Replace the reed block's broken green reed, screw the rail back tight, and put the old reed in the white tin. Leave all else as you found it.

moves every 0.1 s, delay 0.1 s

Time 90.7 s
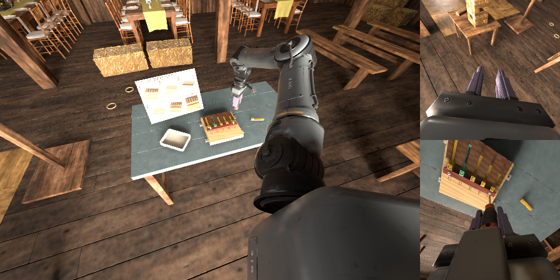C554 R540655429500600500567500574032e562557363 L420667058429562534543500590030e523582077 E420553

R502500501500546500500
R501500500500534500500
R500499500500519500500
R500499500
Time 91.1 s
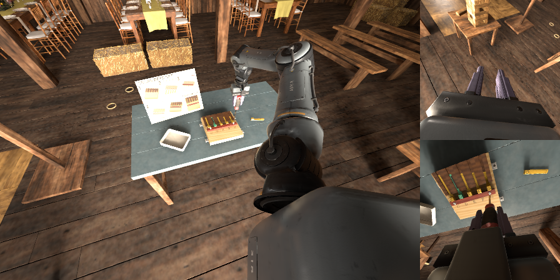C554 R540655429500600500599500514032e564560363 L420667058429562534543500590030e523582077 E420553

hold
R500500500500500500500
hold
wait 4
R501510501500499500500
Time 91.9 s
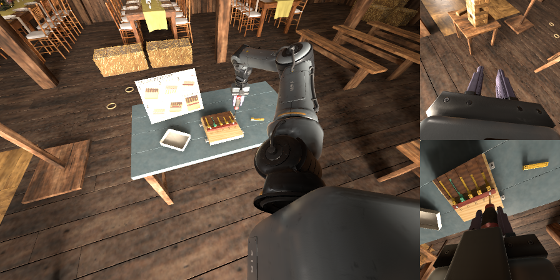C554 R540655429500600500600500508032e564560363 L420667058429562534543500590030e523582077 E420553

R501520501500498500500
R500519500500498500500
R499512500500494500500
R499505501501475500500
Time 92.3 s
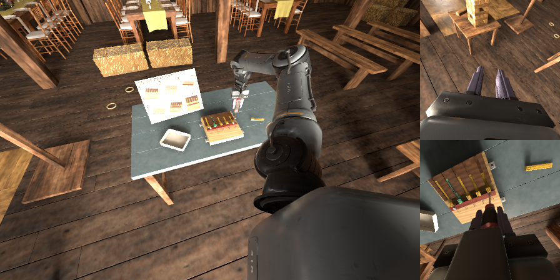C554 R541661430500600500599500510032e562563364 L420667058429562534543500590030e523582078 E420553

R497504500501455500500
R497504498501446499500
R497504497501444499500
R498504497500444500500
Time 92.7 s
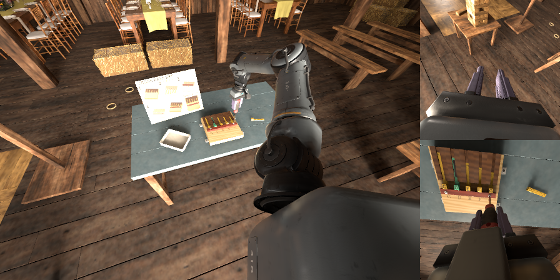C553 R540661430500600500578500562032e561561364 L420667058429562534543500590030e523582077 E420553

R499504497500444500500
R499504496501444499500
R500504496501444499500
R501504497501444499500
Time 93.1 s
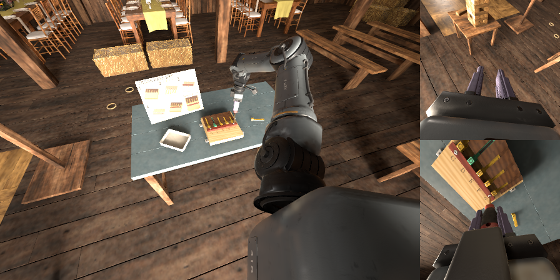C553 R539661429499600500505500600032e559557363 L420667058429562534543500590030e523582077 E420553

R501504497501444499500
R501504497501444499500
R502504497501444499500
R502504497501444500500
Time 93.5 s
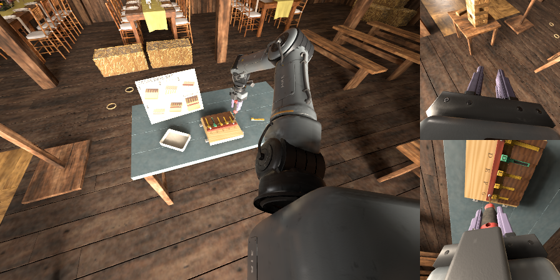C554 R539661428500600499429500570032e556552363 L420667058429562534543500590030e523582077 E420553

R502504497501444500500
R502504498501444500500
R502504498501444499500
R503504499501445499500
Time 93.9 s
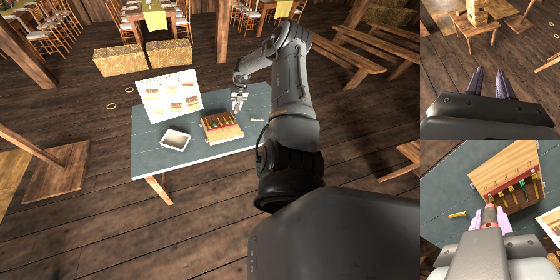C554 R540661427499600500400499493032e552547362 L420667058429562534543500590030e523582077 E420553

R503504499500445499500
R503504499500444499500
R503504500501444499500
R503504500501444499500
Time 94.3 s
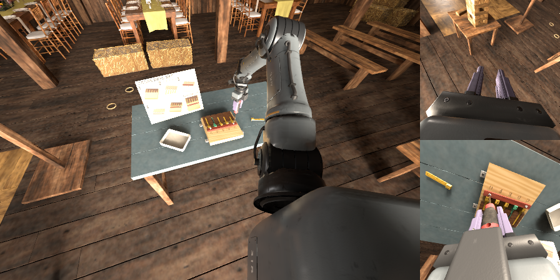C553 R541661428499600500439499421032e546544362 L420667058429562534543500590030e523582077 E420553

R503504501501444499500
R502504502501445499500
R501504502501445499500
R501504502501444499500
